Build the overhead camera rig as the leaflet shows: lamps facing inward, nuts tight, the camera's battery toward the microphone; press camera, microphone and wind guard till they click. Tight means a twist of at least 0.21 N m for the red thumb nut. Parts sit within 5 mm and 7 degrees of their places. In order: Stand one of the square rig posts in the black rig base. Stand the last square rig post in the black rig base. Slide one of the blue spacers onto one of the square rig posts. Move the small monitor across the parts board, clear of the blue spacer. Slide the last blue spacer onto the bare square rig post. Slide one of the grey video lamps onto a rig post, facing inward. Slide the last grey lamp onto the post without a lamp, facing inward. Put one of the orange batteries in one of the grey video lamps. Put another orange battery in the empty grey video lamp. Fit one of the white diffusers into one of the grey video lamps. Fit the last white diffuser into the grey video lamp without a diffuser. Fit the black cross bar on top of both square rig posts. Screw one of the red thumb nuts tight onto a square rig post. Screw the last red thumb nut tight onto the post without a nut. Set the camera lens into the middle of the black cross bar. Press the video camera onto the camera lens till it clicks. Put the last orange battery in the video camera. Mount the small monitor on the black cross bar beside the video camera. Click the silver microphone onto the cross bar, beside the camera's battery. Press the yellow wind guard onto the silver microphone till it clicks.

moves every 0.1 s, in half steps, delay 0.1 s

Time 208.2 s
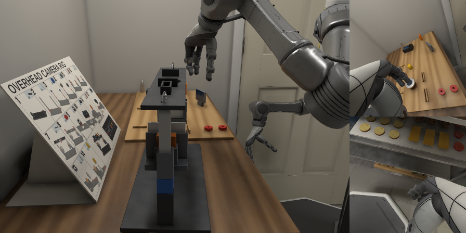C519 R606655547552578466419558509104t509490633i525612635m507613635r489613631e685598584 L522541452500600499536499407082t511498634i526400635m507400635r489456571e583536379

L528570558502534501500
L527570557502534501500
L528574556502534501500
L525578552502532501500
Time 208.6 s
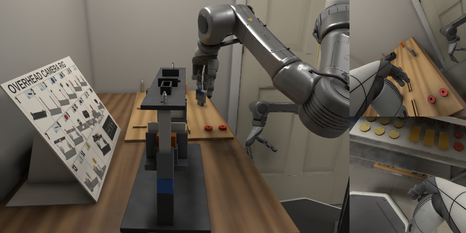C519 R606655547552578466419558509104t509490633i525612635m507613635r489613631e685598584 L527557465500600499511499401082t511498634i526400635m507400635r489456571e581543383

L521576540502524501500
L515570525502516501500
L509558512
L504544505500502500500
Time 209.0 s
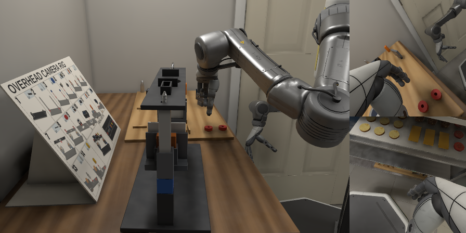C519 R606655547552578466419558509104t509490633i525612635m507613635r489613631e685598584 L530574471500600500498500400082t511498634i526400635m507400635r489456571e582550386

L503526499
L503508499
hold
hold
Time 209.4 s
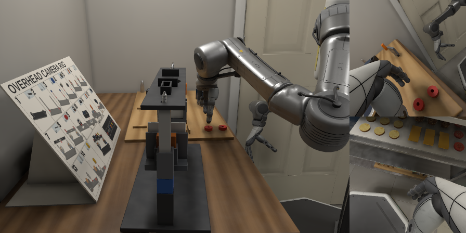C519 R606655547552578466419558509104t509490633i525612635m507613635r489613631e685598584 L530576471500600500498500400082t511498634i526400635m507400635r489456571e584551386

L502514501t500498500i500503500m500503500
L502532501t501496500i500505500m500505500
L502538501t501495500i500505500m500505500e516526509
L502536501t501496500i500505500m500505500
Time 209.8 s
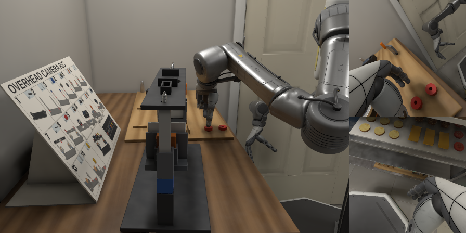C519 R606655547552578466419558509104t509490633i525612635m507613635r489613631e685598584 L530582471500600500498500400074t511495634i526404635m507404635r489456571e586554388

L502530501t501495500i500505500m500505500
L504520500t501496500i500505500m500505500
L503508499t501496500i500505500m500505500
Lt501496500i500505500m500505500
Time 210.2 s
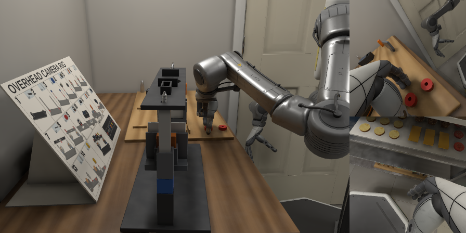C519 R606655547552578466419558509104t509490633i525612635m507613635r489613631e685598584 L530587471500600500498500400062t512489634i526412635m507411635r489456571e587557388

L502498501502500501500t501495500i500505500m500505500
Lt501496500i500505500m500505500
Lt501496500i500505500m500505500
Lt501496500i500505500m500505500
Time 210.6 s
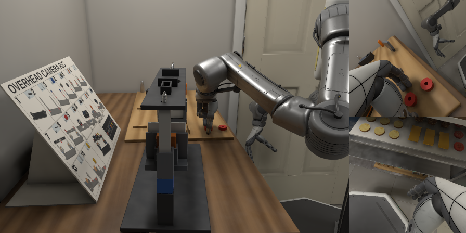C519 R606655547552578466419558509104t509490633i525612635m507613635r489613631e685598584 L530587471500600501498501400051t513484634i526417635m507417635r489456571e588557388

Lt501496500i500505500m500505500
Lt501496500i500505500m500505500
Lt501496500i500505500m500505500
Lt501496500i500505500m500505500
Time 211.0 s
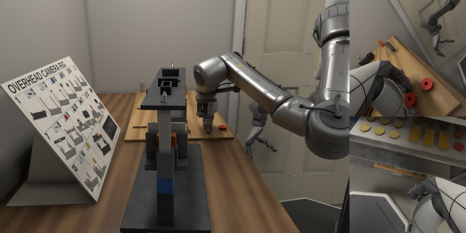C519 R606655547552578466419558509104t509490633i525612635m507613635r489613631e685598584 L530587471500600501498501400040t514479634i526424635m507423635r489456571e588557388

Lt501496500i500505500m500505500
Lt501496500i500505500m500505500
Lt501496500i500505500m500505500
Lt501497500i500505500m500505500
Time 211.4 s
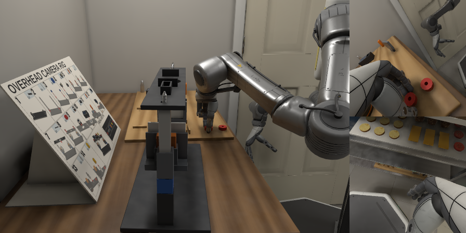C519 R606655547552578466419558509104t509490633i525612635m507613635r489613631e685598584 L530587471500600501498501400027t515474634i526431635m507430635r489456571e588557388

Lt501497500i500505500m500505500
Lt501497500i500505500m500505500
L503496499t500499500i500501500m500505500
Lt500496499i499503499m500502499
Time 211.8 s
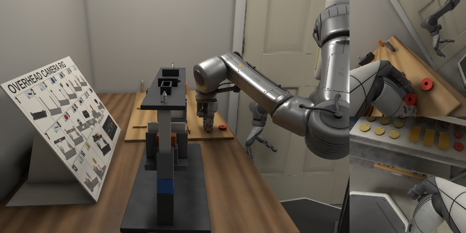C519 R606655547552578466419558509104t509490633i525612635m507613635r489613631e685598584 L530587471500600501498501400023t515473634i526434636m507435636r489456571e588557388

Lt501483496i498508497m499506496r500500498
Lt502477493i498511496m499509495r500500497
Lt502478494r500500497
Lt502479494i498512496r500500497
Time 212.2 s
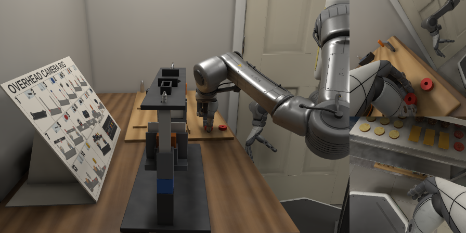C519 R606655547552578466419558509104t509490633i525612635m507613635r489613631e685598584 L530587471500600501498501400020t515471634i526435635m506436634r489456568e588557388

L502496501t501479494r500500497
L503488495500496500500t501479494m500509497r500500497
L504476486500492500500t501478493r500499497
L503466472500484500500t501477493m500510496r500499497
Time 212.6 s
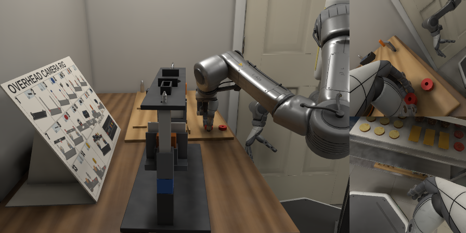C519 R606655547552578466419558509104t509490633i525612635m507613635r489613631e685598584 L530584469500600501501501400019t515471634i525435635m506436635r489456564e589556387

L503458460500478500500t501477493r500499497
L504450446500472500500t501476492i498514495r500499497
L504444438500466500500t502473491i498515494m499512494
L503442432500464500500t502471490i497516494m499513494r500499499e545484478
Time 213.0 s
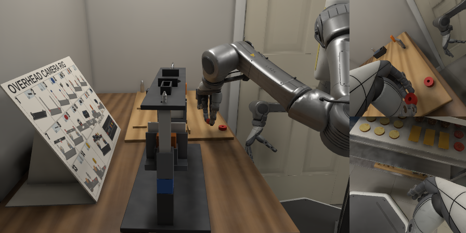C519 R606655547552578466419558509104t509490633i525612635m507613635r489613631e685598584 L530574458500600501522501402019t515470634i526435635m507436635r489454561e597551381

L503440432498464499500t502471490e542486480
L503440432498462499500t502471489
L502440434498462499500t502471489
L503440432498464499500t502471490
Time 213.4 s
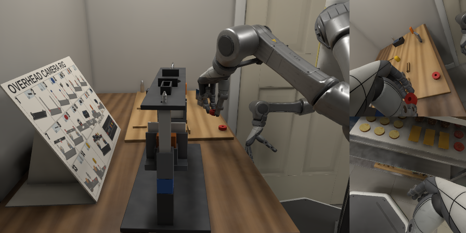C519 R606655547552578466419558509104t509490633i525612635m507613635r489613631e685598584 L530561443499600501548501412019t515470633i526434635m506436635r489454560e606548377

L503440432500464500500t502471490
L503440432499464502500t501471490
L503440432498464499500t501471490
L498440432498462499500t501471490
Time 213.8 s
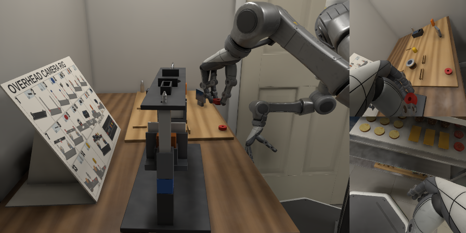C519 R606655547552578466419558509104t509490633i525612635m507613635r489613631e685598584 L530548428499600501570501429019t515470634i525434635m506436635r489454560e613543374

L494442431498462499500t501471490
L489444431498464499500t501471490
L482444432498464499500t501471490
L476446430497464501500t501471490
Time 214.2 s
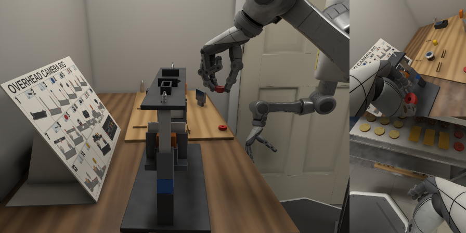C519 R606655547552578466419558509104t509490633i525612635m507613635r489613631e685598584 L527536413500600501587501451019t515470634i525434635m506436635r489454560e613537371

L472448430499464502500t501471490
L465450429499462502500t501471490
L460452430497462501500t501471490
L460452430498462499500t500471490
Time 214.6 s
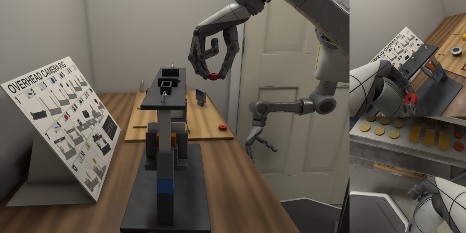C519 R606655547552578466419558509104t509490633i525612635m507613635r489613631e685598584 L520525397499600500597501477019t515470634i525434635m506436635r489454560e610529369

L460452430498462499500t500471490
L461450428497464501500t500471490
L461452428497464501500t500471490
L460452430499462502500t500471490
